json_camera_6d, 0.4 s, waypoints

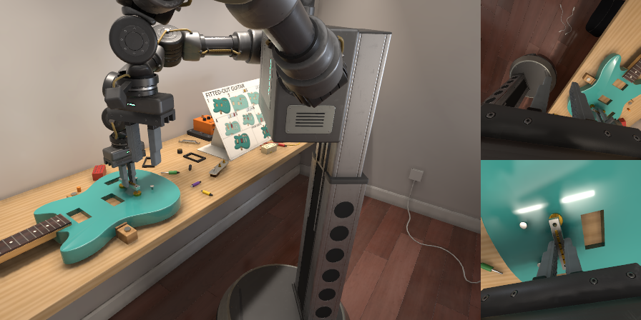R -341 66 959, -2 91 42, -61 32 -73, 13. L -178 -7 594, -2 91 42, -94 -16 30, 31. Base. Camera 560, 3 -90 -43
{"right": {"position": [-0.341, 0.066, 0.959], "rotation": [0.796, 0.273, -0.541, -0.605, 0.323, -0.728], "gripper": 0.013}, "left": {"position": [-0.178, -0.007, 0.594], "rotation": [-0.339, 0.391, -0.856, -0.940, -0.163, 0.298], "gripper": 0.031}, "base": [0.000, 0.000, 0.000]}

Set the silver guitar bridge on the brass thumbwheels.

{"right": {"position": [-0.342, 0.078, 0.964], "rotation": [0.795, 0.273, -0.541, -0.606, 0.322, -0.728], "gripper": 0.007}, "left": {"position": [-0.178, -0.006, 0.594], "rotation": [-0.339, 0.391, -0.856, -0.940, -0.163, 0.298], "gripper": 0.031}, "base": [0.000, 0.000, 0.000]}
